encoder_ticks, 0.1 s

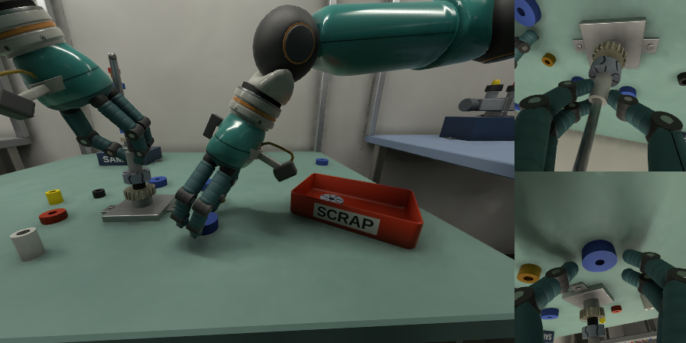R joints 98 64 -77 127 72 -56 -57, 437 -34 26, 17 44 -88, -84 53 10, 48, tips 0 -33 146, 12 32 147, -12 31 146. L joints 132 67 -105 118 -97 43 150, 527 67 102, 34 -36 -87, 44 88 -19, 10, tips 0 14 145, 12 -14 146, -12 -10 145. Torso joints 378. Base. Head -19 18. Camera 183 -30 165, 90 -31 -30, -32 -95 0
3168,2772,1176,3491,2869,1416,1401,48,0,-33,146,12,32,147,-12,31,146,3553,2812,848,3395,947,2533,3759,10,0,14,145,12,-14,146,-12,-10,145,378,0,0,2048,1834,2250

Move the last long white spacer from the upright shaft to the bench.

3174,2775,1180,3494,2877,1412,1400,48,0,-33,146,12,32,147,-12,31,146,3559,2816,853,3398,957,2539,3756,0,0,8,142,12,-8,144,-12,-8,144,378,0,0,2048,1836,2250
